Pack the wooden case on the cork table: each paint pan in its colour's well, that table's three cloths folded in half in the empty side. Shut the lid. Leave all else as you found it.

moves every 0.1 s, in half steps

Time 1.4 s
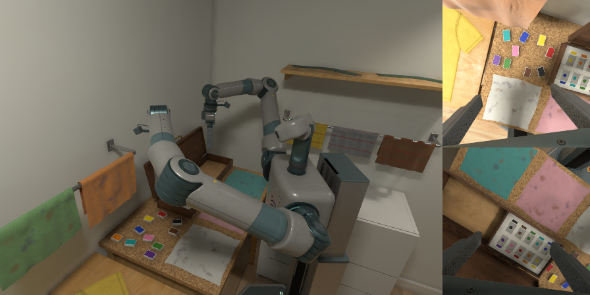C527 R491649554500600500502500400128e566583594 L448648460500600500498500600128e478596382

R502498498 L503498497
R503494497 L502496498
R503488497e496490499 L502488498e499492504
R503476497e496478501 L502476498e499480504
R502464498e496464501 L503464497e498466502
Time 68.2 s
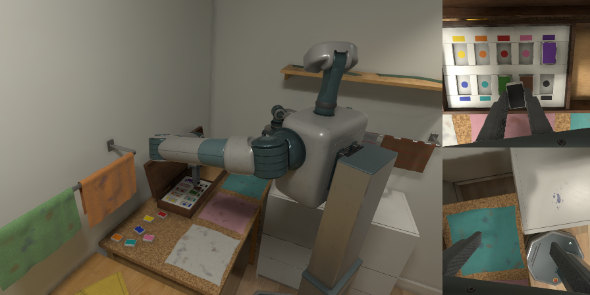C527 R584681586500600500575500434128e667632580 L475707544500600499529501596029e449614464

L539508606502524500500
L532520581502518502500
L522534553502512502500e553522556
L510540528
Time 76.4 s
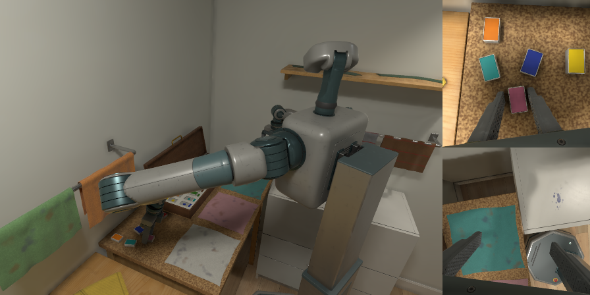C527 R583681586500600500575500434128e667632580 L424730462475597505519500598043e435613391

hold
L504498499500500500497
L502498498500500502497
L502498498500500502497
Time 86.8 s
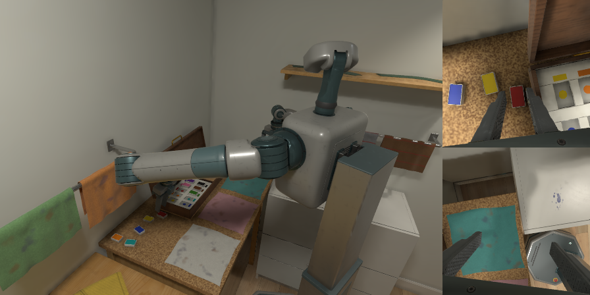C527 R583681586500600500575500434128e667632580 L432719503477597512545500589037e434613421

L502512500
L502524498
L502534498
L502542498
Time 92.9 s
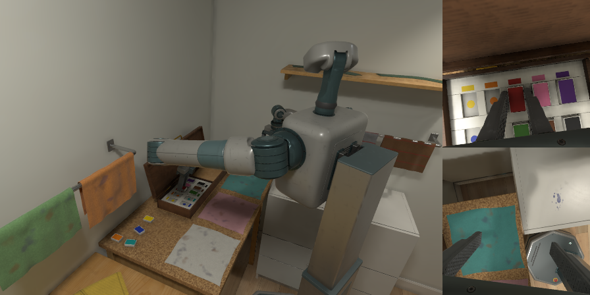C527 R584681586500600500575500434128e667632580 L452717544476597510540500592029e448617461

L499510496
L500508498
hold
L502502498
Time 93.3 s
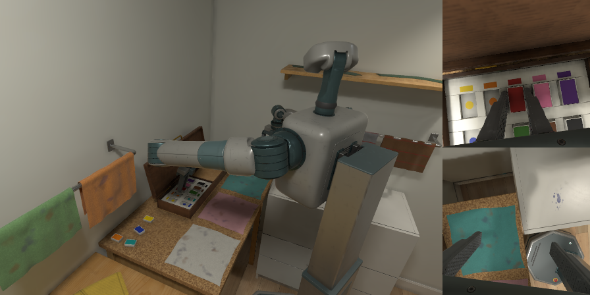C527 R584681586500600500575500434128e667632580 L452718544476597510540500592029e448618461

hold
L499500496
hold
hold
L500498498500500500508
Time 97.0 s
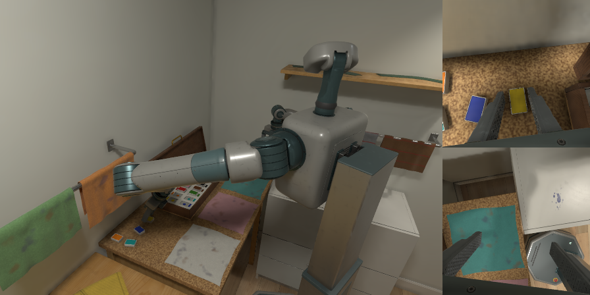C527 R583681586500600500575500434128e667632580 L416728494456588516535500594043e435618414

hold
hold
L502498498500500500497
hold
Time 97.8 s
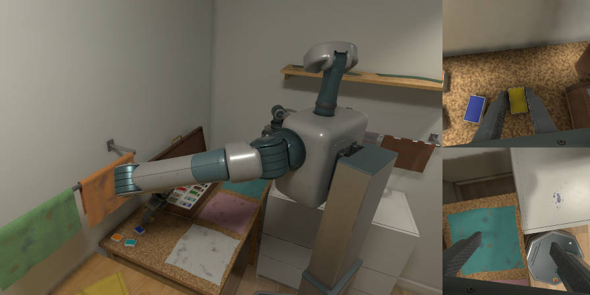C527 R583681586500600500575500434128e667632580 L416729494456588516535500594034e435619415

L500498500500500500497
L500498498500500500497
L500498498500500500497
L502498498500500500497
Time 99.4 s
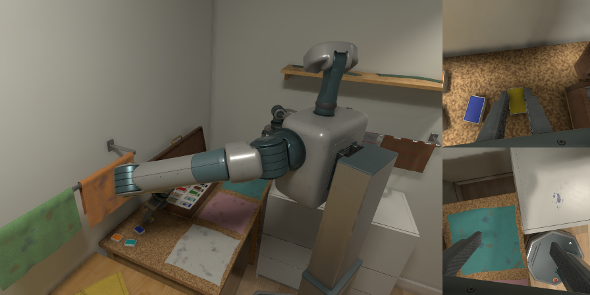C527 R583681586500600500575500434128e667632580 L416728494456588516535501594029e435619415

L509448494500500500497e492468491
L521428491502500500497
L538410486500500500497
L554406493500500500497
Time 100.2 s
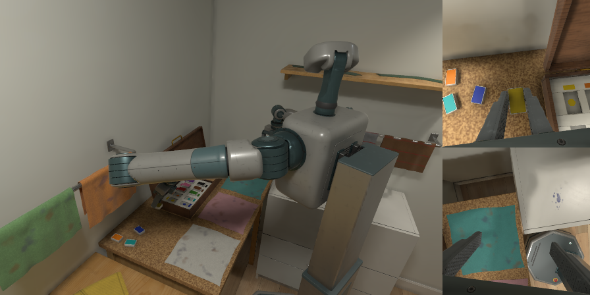C527 R583681585500600500575500434128e667632580 L429707498456588517536500593029e433609415

L563492611500504500500e517514617
L560500606500504500500e522518614
L553506595502504500500e523516599
L543516575
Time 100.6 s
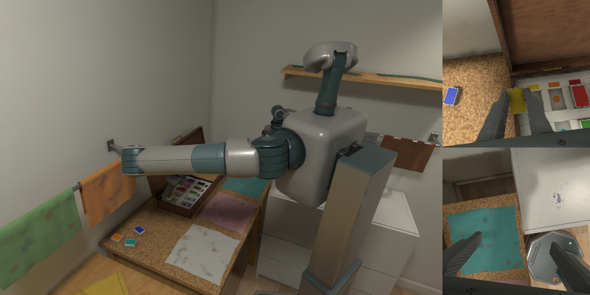C527 R583681586500600500575500434128e666632580 L438707515456588517538500592029e436611433

L529530549502502500500
L516536527
L506534511
L503522503502502500497
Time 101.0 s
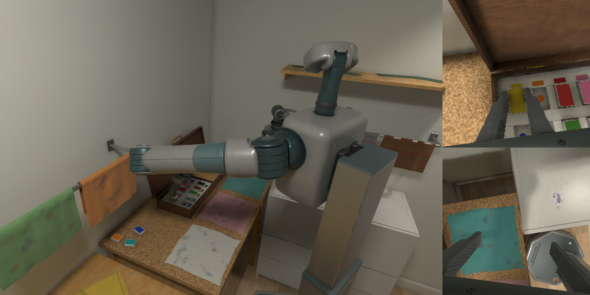C527 R584681586500600500575500434128e667632580 L442712522457588518539500592029e439615440

L502510500500502500497
L502504498500500500497
L502500498500500500497
hold
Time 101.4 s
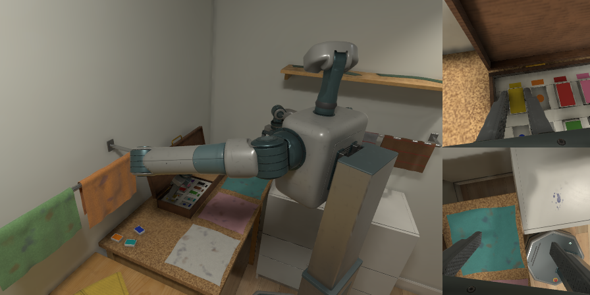C527 R584681586500600500575500434128e667632580 L442714522457588518539500592029e439616441

hold
L502498498500500500497
L501498496500500500497
L501498496500500500497
L500498498500500500497
L500498498500500500497
L500498498500500500497
L502498498500500500497
L502498498500500500497
L502498498500500500497
L502500498500500500497
L502500498500500500497
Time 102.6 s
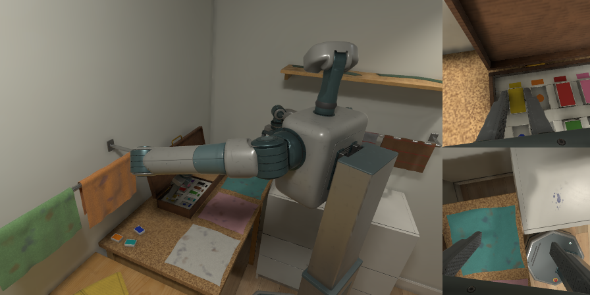C527 R584681586500600500575500434128e667632580 L442714522457588518539500592029e439616441

L502500498502500500497
L502498498502500502497
L502498498500500502497
L502498498500500500500
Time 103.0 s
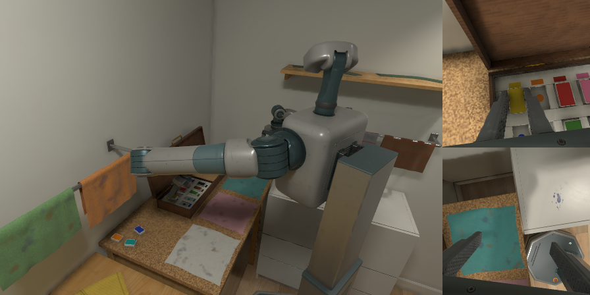C527 R584681586500600500575500434128e667632580 L443714522456588519539500592029e439617440

hold
L500500498500500500497
L499506496500500500497
L499510496500500500497
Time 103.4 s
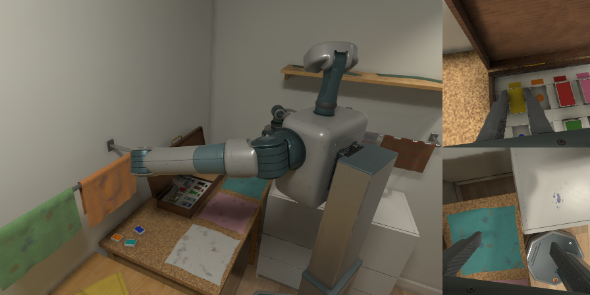C527 R584681586500600500575500434128e667632580 L442714522457588518539500592029e439617441

L499514496500500500497
L499512496500500500497
L500512498500500500497
L502510498500500500497
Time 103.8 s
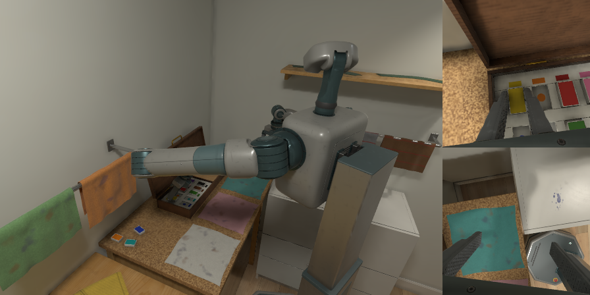C527 R584681586500600500575500434128e667632580 L442717522457588518539500592029e439618441

L502506498500500500497
L502504498500500500497
Le501496506
hold
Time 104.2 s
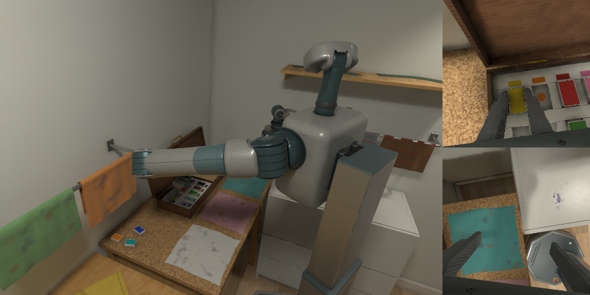C527 R584681586500600500575500434128e667632580 L442718522457588518539500592029e440619441

hold
hold
hold
L500498498500500500510
L500498498500500500508
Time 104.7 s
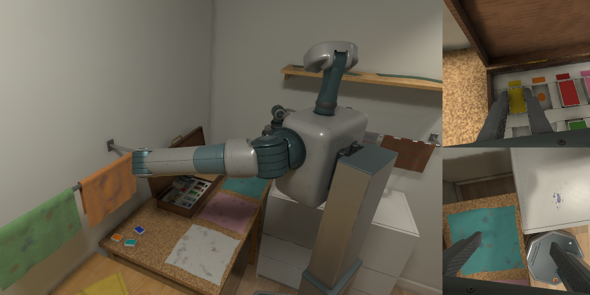C527 R584681586500600500575500434128e667632580 L442718522457588518539500592033e440618441

hold
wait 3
L502490498
L501478496
L499458496
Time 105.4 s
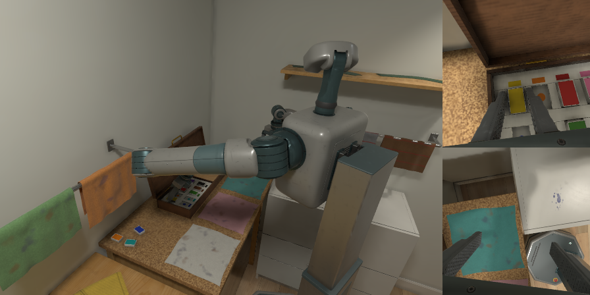C527 R584681586500600500575500434128e667632580 L442717522457588518539500592037e440618441

L496444491500502500500
L489442466502506502500
L478450435503510503503e472460428
L466468407503512505500
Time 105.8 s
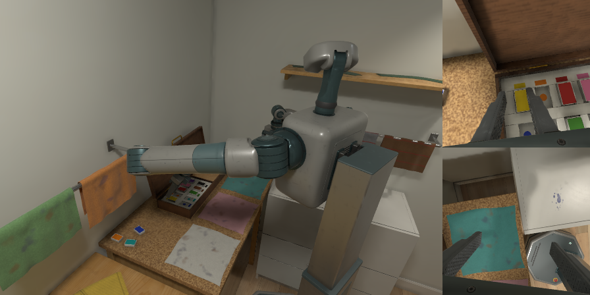C527 R584681586500600500575500434128e667632580 L441709518457588520541500591040e437613435

L458482390503514505500
L456494383503516505500
L456496379503516505500e487484362
L458498380504518507500e493480362
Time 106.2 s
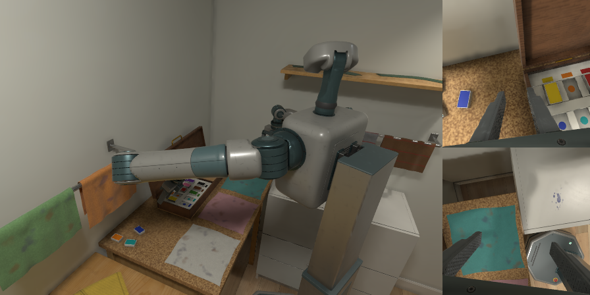C527 R583681586500600500575500434128e667632580 L434707501456586525549500587040e433609415

L458498380504516507503
L458498380504516507500
L456498381503516505500
L452504383503518505500
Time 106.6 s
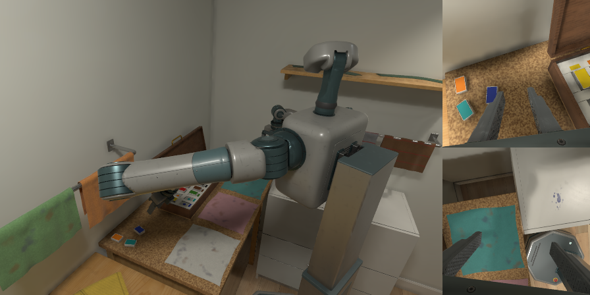C527 R583681586500600500575500434128e667632580 L427706482455584531557500582043e434606392

L449512394503516505500e526482382
L445534436503512505500e515496437
L441552482
L445566520
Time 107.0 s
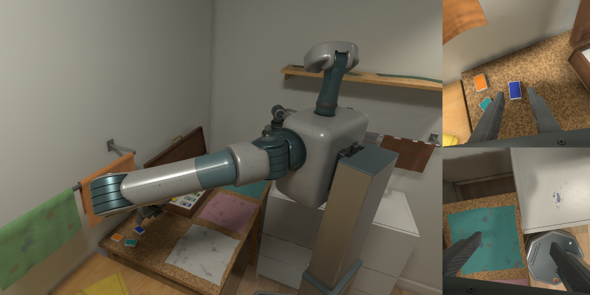C527 R584681585500600500575500434128e666632580 L419711470455582536563500578043e437605378

L450568533
L464564530500500500500
L478560519
L490550508
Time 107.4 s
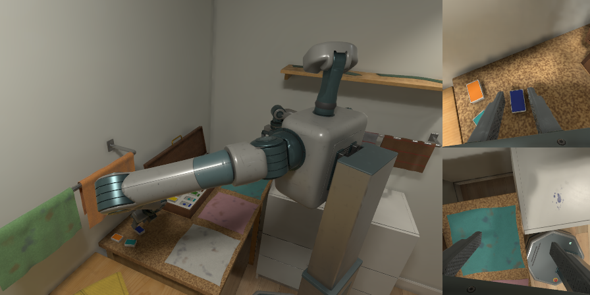C527 R583681586500600500575500434128e666632580 L412722475456582536563500578043e436611386

L496542501
L500532500e499516523
L500522500
hold
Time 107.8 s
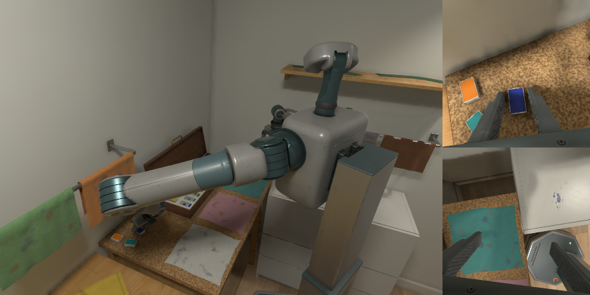C527 R583681586500600500575500434128e666632580 L411728475455582536563500578043e436614390

hold
hold
L502498500500500500497
L502498500500500500497
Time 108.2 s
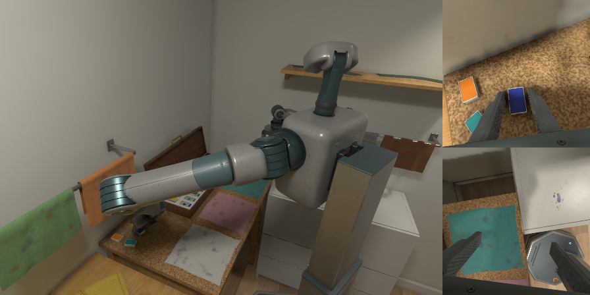C527 R583681586500600500575500434128e666632580 L411728475456582536563500578040e436614390

L502498500500500500497
hold
L502498498500500500497
hold
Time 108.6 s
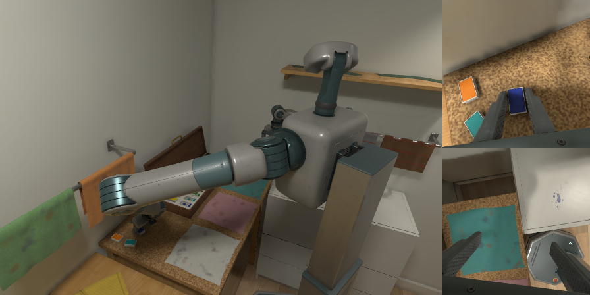C527 R583681586500600500575500434128e666632580 L411728475456582536563500578034e436614390

L502498498500500500497
hold
L502498500500500500497
hold
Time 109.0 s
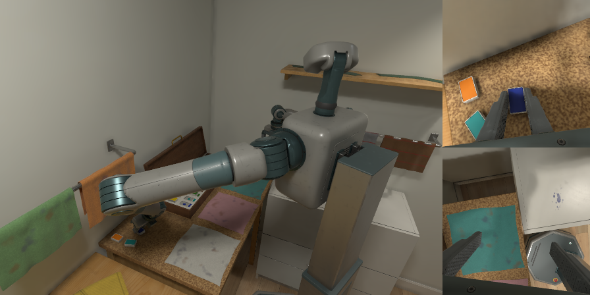C527 R583681586500600500575500434128e666632580 L411728475456582536563500578029e436614390

L502498500500500500497
hold
L502498500500500500497
L502498500500500500497
L502498500500500500497
L502498498500500500497
L502498498500500500497
L502498498500500500497
L502498500500500500497
L502494500500500500497
L502486500500500500497
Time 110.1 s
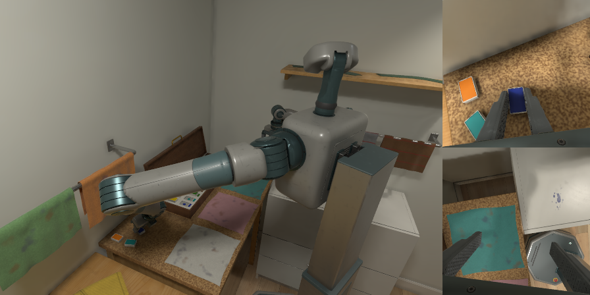C527 R583681586500600500575500434128e666632580 L411728475456582536563500578029e436614390

L503470497500500502497
L509452492500500502497
L519432484500500502497
L534418470500500500497
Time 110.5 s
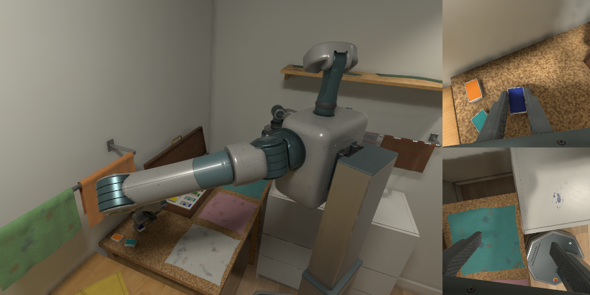C527 R583681586500600500575500434128e666632580 L412721474455582536563501578029e436611387

L554412466500500500497e507456445
L569412469500498500497
L579428497500494500497
L581452536500490500500
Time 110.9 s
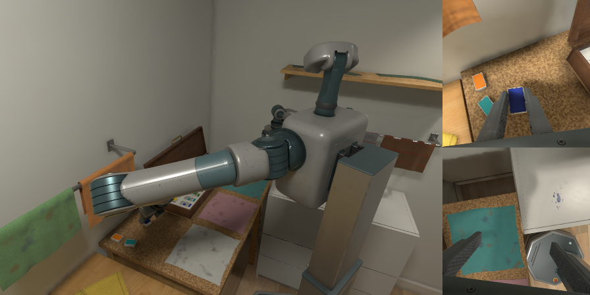C527 R583681585500600500575500434128e666632580 L423708471455582535562500579029e437605378

L581476573500486500500e479522594
L579492591500484500500e478532627
L579496600500484500500e482532643
L579498600500484500500e491538647
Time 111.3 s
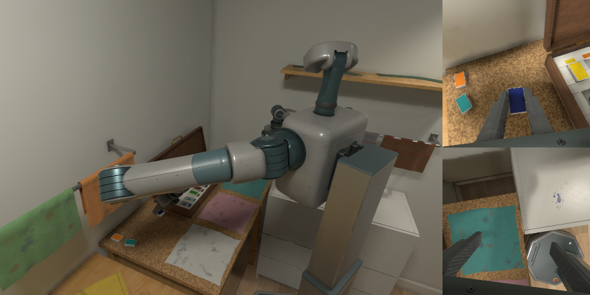C527 R583681586500600500575500434128e666632580 L436707487452582530554500584029e433610400

L581498599502484500500e499538649
L581498599502484500500e510542649
L578498598500484500500e517540648
L576498596500484500500e525536644
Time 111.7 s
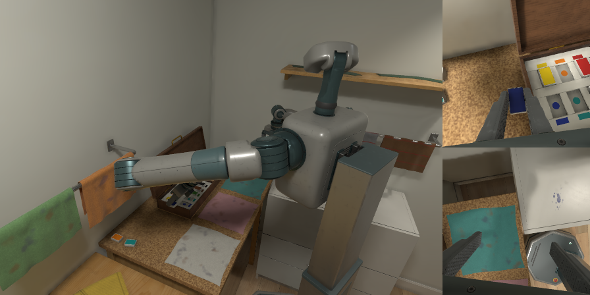C527 R583681586500600500575500434128e666632580 L447706501450582527547500588029e434615418

L570502589500486500500e531534633
L564508578502486500500e533532616
L550518561
L533530540502494500500
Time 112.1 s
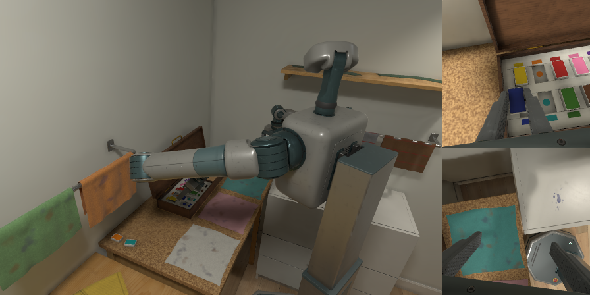C527 R584681586500600500575500434128e666632580 L457708513448582523541500591029e439621437

L519536521
L508532507500498500500
L504522501
L502510500500500500497
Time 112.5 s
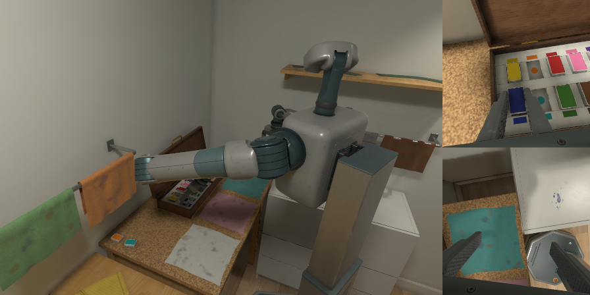C527 R584681586500600500575500434128e667632580 L458713515447582523540500592029e442625441

L502504498500500500497
L500500498500500500497
L500500498500500500497
L500498498500500500497
L502498498500500500497
L502498498500500500497
L502498498500500500497
L499498496500500500497
L499498496500500500497
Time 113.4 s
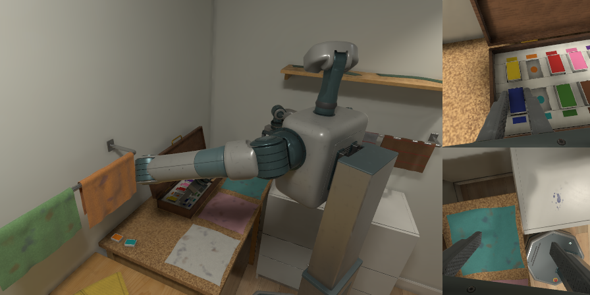C527 R584681586500600500575500434128e667632580 L458714515447582522540500592029e442625441

L499498496502500500497
L500498498502500500497
L500498498500500500497
L502502498500500500497
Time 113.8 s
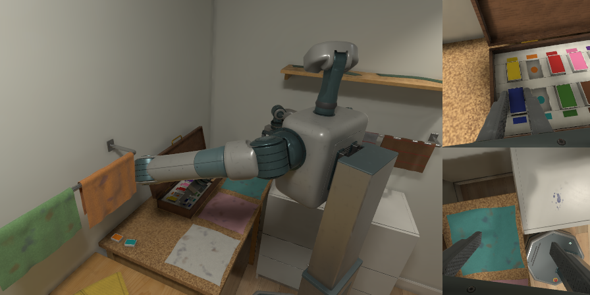C527 R584681586500600500575500434128e667632580 L458714515448582523540500592029e442625441

L502506498500500500497
L502512498500500500497
L500514498500500500497
L500514498500500500497
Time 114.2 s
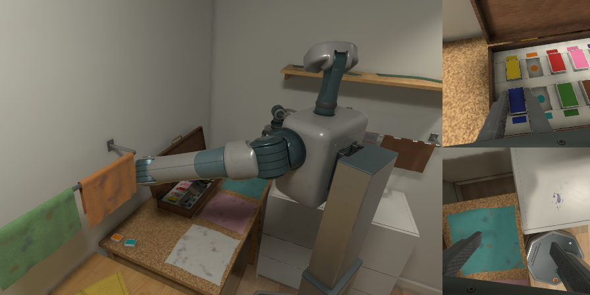C527 R584681586500600500575500434128e667632580 L458716515448582523540500592029e442627441

L499512496500500500497
L501510496500500500497
L501506496500500500497e501500506
L502504498
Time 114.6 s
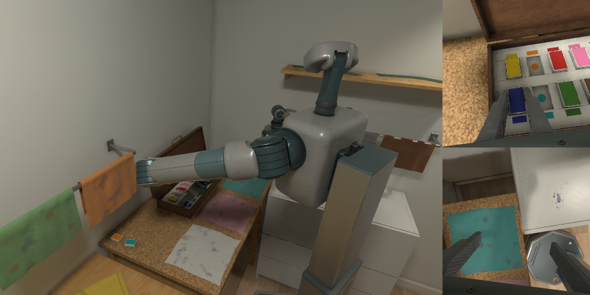C527 R584681586500600500575500434128e667632580 L458717515448582522540500592029e443627441

hold
hold
hold
hold
L500498498502500500508
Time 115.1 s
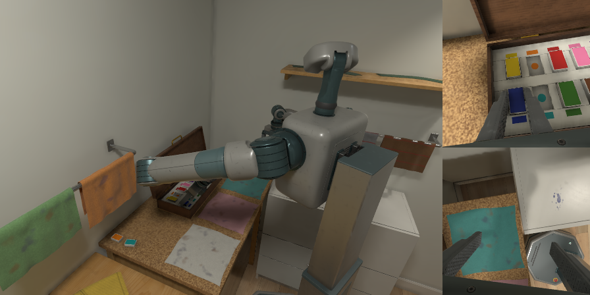C527 R584681586500600500575500434128e666632580 L458718515448582522540500592029e443627442

hold
hold
hold
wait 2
L502490498
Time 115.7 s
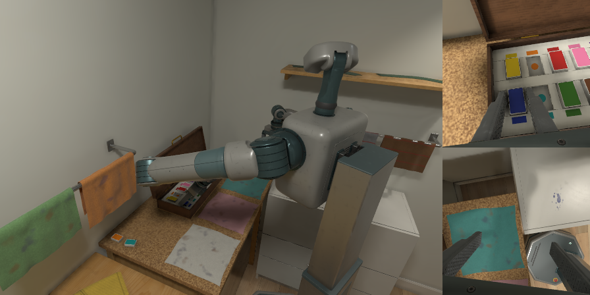C527 R584681586500600500575500434128e667632580 L458718515448582523540500592037e443627441

L500478498
L499458496
L496444491500498500500
L480442465500494500500e480462472
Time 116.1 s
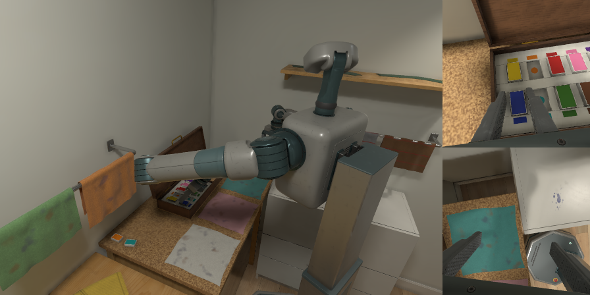C527 R584681586500600500575500434128e667632580 L458712515448582523539499592037e441625441

L462452439500490498503e472458445
L444468412500486498500e470466418
L432484394500484498500e473474402
L431496386500482498500e475478393
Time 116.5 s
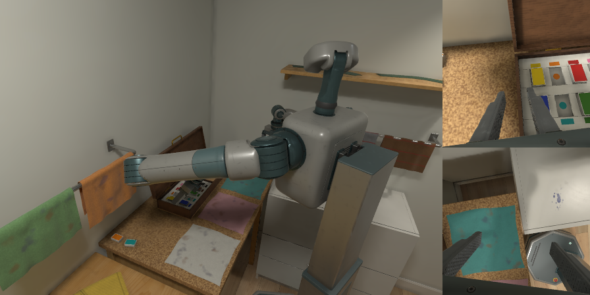C527 R584681586500600500575500434128e667632580 L450707502447583519533499595040e437619430

L428498385500482498500
L428500385499480496500
L429498386498480498500
L429498386498480498500e495476391
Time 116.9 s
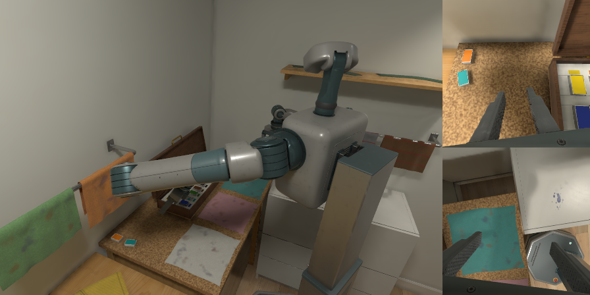C527 R583681586500600500575500434128e667632580 L438707484447584513522499597040e434616411

L431500386500482498503e499470392
L430500384500482498500e503468391
L430500384500482498500e507468392
L429502388500482498500
